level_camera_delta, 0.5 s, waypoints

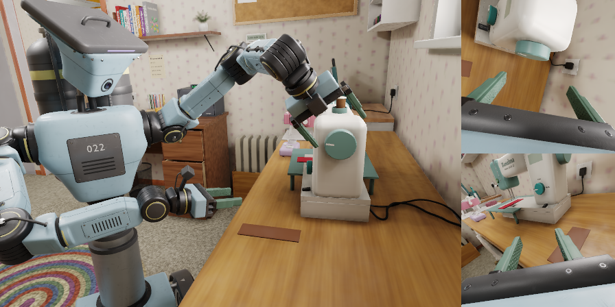R -16 359 757, 90 15 40, 41 1 -91, 60. L 232 167 688, 62 76 19, 78 -58 -22, 110. Camera 1210, -2 30 95, 100 5 0

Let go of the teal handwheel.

R500500500 L497489495500500500501
